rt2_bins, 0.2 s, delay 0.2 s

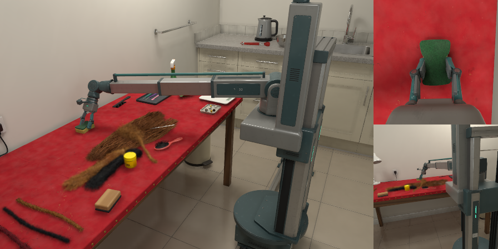R 1008 391 776, 3 52 -85, 100 4 6, 44. Base. Camera -273 1484 1539, 44 -78 -44, -88 -48 -2

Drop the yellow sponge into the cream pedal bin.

0 127 122 155 128 130 113 146 128 128 128
